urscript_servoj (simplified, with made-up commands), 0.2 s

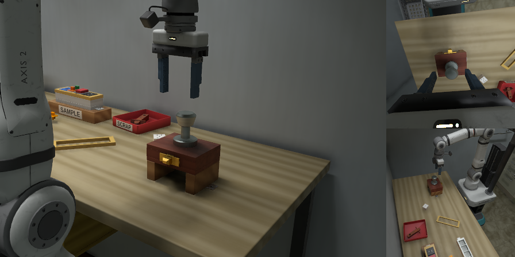R joints -1 -3 109 0 74 3, 442 6 219, 0 -1 -100, 2 100 -1, 70. Torso joints 386. Camera -210 -453 393, 80 51 -31, 55 -83 4
servoj([-0.0195, -0.0572, 1.9067, -0.0087, 1.2889, 0.0460])
rq_move(93)
set_torso([0.386])

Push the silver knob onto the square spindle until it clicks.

halt
